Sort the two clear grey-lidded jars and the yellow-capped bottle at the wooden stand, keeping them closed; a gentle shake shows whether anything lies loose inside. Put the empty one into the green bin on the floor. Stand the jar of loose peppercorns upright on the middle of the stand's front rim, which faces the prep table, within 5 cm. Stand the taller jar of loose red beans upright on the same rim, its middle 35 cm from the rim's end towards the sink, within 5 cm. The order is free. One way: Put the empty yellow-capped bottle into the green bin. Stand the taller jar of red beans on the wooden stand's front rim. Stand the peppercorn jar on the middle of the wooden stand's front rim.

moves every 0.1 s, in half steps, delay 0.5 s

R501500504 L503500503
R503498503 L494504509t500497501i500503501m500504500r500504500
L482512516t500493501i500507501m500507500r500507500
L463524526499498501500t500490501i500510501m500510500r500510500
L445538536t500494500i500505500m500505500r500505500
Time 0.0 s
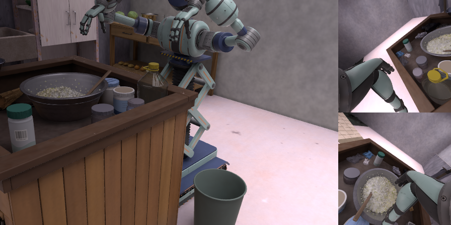C523 R407567660500600500432500427096t515488623i521606624m504606625r487607622e409554753 L515557601500600500567500575096t515512623i521394624m504394625r487393622e598558632

L431548545499496501500t500495500i500504500m500505500r500505500
L426552550499496501500t500495501m500502500r500503500
L426554550499498501500t500487501i500508501m500505500
L430550549499498501500t500499500i500499500m500501500e435504487
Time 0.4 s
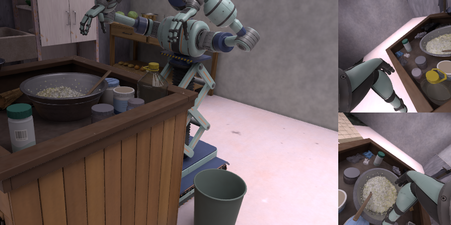C523 R407567660500600500432500427096t515488623i521606624m504606625r487607622e409554753 L512559603500600500566500575092t515507624i521400626m504399625r488399622e597558631

L444540540499498501500t500495500i500502500m500502500
L461526529499498501500t500506499i500498499m500499500
L478516517
hold
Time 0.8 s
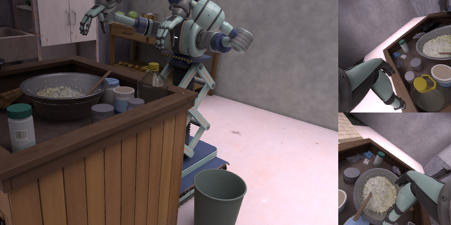C523 R407567660500600500432500427096t515488623i521606624m504606625r487607622e409554753 L497570612499600498564502576079t515499625i521406626m504405625r488405622e589560629

Li500499500
L503496503
hold
hold
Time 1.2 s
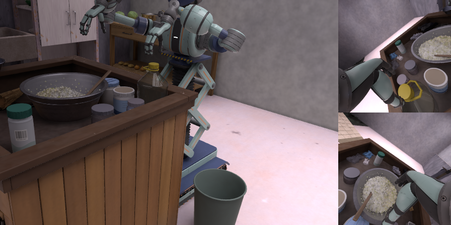C523 R407567660500600500432500427096t515488623i521606624m504606625r487607622e409554753 L485578619499600498563503577076t515498625i521407625m504406625r488405622e579560627

hold
L504496504
hold
hold
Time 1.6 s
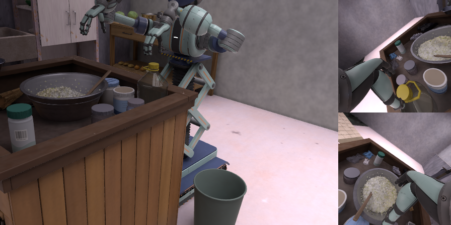C523 R407567660500600500432500427096t515488623i521606624m504606625r487607622e409554753 L485578619498600498563503577079t515500624i521406625m504406625r488405622e579560627

hold
L501508501t500497500i500503500m500502500r500502500
L501522501t500494500i500506500m500505500r500505500
L501540501r500505500
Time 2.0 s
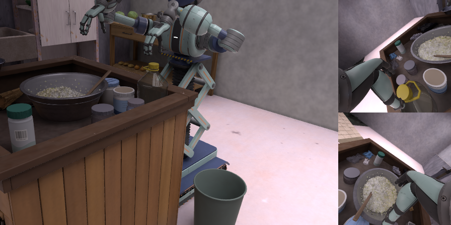C523 R407567660500600500432500427096t515488623i521606624m504606625r487607622e409554753 L485578619498600498563503577079t515500624i521406625m504406625r488405622e579560627

L503550503t500496500i500504500m500505500r500505500
L503550503t500496500i500503500m500501500
L503544503t500490500i500506500m500503500
L501534501t499500500i500501500m500501500
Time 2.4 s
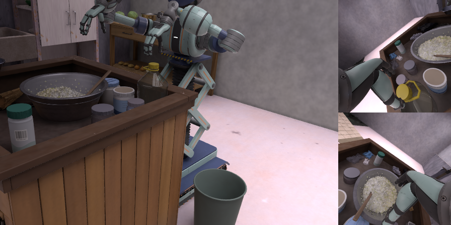C523 R407567660500600500432500427096t515488623i521606624m504606625r487607622e409554753 L485579619498600498563503577076t515498624i521408625m504407625r488406622e579560627

L501524501t500502500i500499500
L503512503t500505500i500497500
hold
hold
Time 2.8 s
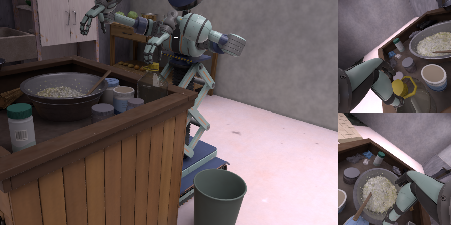C523 R407567660500600500432500427096t515488623i521606624m504606625r487607622e409554753 L485591619498600498563503577062t515491624i521415625m504412625r488412622e581566626

hold
Lt500496500i500504500m500503500r500504500
Lt500495500i500505500m500505500r500505500
Lt500495500i500505500m500505500r500505500
